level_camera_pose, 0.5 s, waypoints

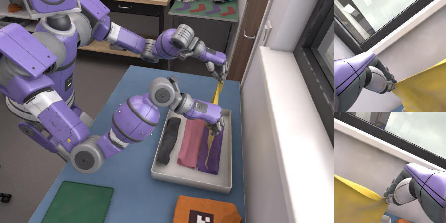R 168 507 464, 39 92 10, 89 -34 -30, 0, tips 12 41 125, 22 50 126, 4 51 127, -13 47 122. L 226 490 702, 35 93 -9, -91 36 22, 0, tips 15 -46 123, 23 -53 126, 5 -44 123, -13 -47 122. Base. Camera 762, 2 69 72, 100 -3 0
R542627366539592510589466470000t500500500i500500500m500500500r500500500 L556623426535593491409536522000t500500500i500500500m500500500r500500500 B500500500

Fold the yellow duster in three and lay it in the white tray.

R534630368537592510590467470000t508543476i497477488m501484491 L549625428533594492409534523000t505465479i496525487m500508495r500499500
